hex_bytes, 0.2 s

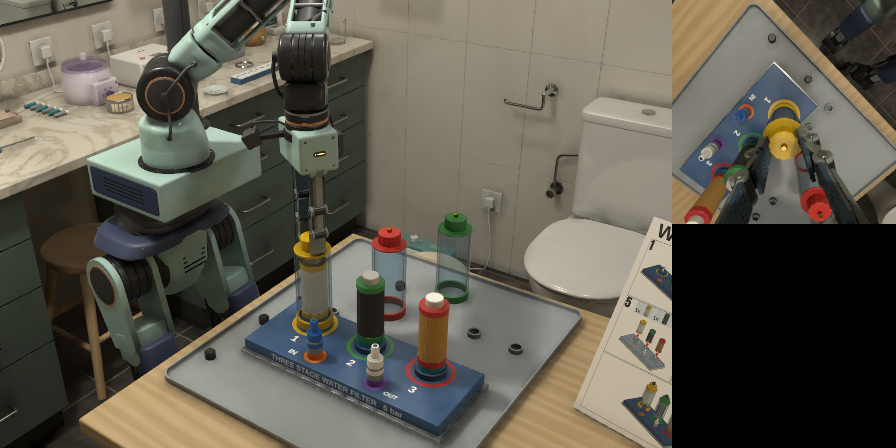R -49 590 1090, 1 100 0, -38 0 93, 36. Base. Camera 794, -1 47 88, 100 2 0

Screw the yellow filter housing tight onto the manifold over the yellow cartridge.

7FF7FF8057F581FCE9CA9800800800
